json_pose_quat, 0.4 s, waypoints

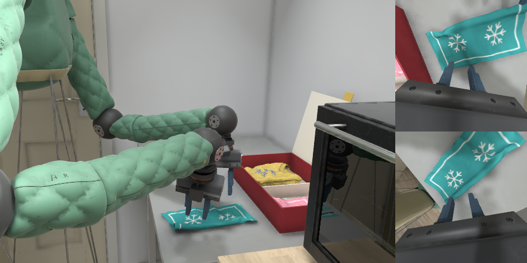R 457 -282 64, 2 31 -95, 85 -50 -14, 34. L 570 -178 64, -2 -15 -99, -87 49 -5, 34. Base. Camera 199 -1071 506, 30 92 -26, 95 -31 1
{"right": {"position": [0.457, -0.282, 0.064], "rotation": [0.130, -0.862, -0.483, -0.086], "gripper": 0.034}, "left": {"position": [0.570, -0.178, 0.064], "rotation": [0.046, 0.500, -0.863, 0.058], "gripper": 0.034}, "base": [0.000, 0.000, 0.000]}

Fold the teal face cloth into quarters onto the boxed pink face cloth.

{"right": {"position": [0.507, -0.266, 0.048], "rotation": [0.114, -0.725, -0.671, -0.108]}, "left": {"position": [0.525, -0.183, 0.047], "rotation": [0.101, 0.673, -0.726, 0.105]}}
